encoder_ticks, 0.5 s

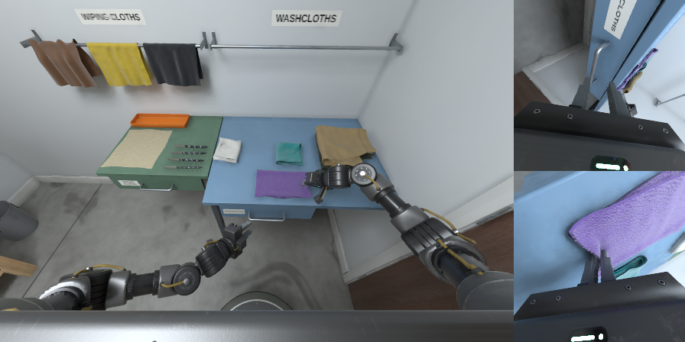R joints 35 31 -39 81 -52 -36 99, 621 -224 819, 47 31 -83, 5 93 37, 7. L joints 19 29 -85 102 31 -31 -40, 427 34 782, 70 -52 -49, 57 -1 82, 31. Torso joints 813. Base. Head 0 50. Camera 126 -1 1504, 64 0 -77, 0 -100 0
2443,2397,1607,2969,1458,1639,3177,7,2263,2376,1077,3210,2398,1690,1588,31,813,0,0,2048,2048,2620

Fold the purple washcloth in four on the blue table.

2444,2392,1606,2964,1462,1641,3175,7,2264,2376,1077,3209,2397,1690,1589,31,813,0,0,2048,2049,2620
